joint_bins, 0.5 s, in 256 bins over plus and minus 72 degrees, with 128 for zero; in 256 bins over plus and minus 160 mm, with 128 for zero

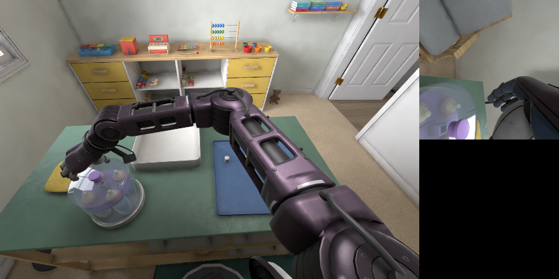R joints 87 11 -93 88 88 -40 -40, 499 170 291, 42 17 -89, -31 95 4, 71, tips 12 -3 104, 17 81 105, 3 81 105, -11 81 103, -24 82 89. Torso joints 740. Base. Head -24 47. Camera 124 -34 696, 62 -27 -73, -40 -92 0

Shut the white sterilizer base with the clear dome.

129 129 128 129 127 127 129 224 128 128 128 128 128 128 128 128 128 128 128 128 128 128 128 128 128 128 128 128 128
